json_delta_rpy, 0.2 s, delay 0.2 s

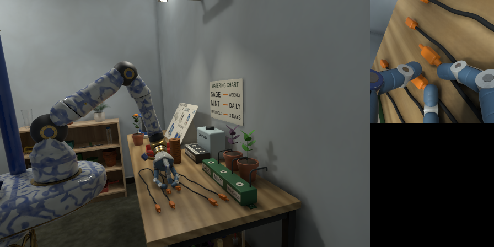R 407 -196 20, -26 -80 -54, 16 51 -84, 22, tips 0 -22 147, 15 6 144, -16 8 145. Base. Camera 37 -853 384, 57 81 -17, 81 -58 -5

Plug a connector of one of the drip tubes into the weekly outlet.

{"arm": {"position": {"x": -6.5, "y": -4.6, "z": 0.4}, "grip": 0.27, "index": {"index_x": 1.7, "index_y": 2.4, "index_z": 0.6}, "middle": {"middle_x": -0.9, "middle_y": 2.3, "middle_z": 1.6}}}
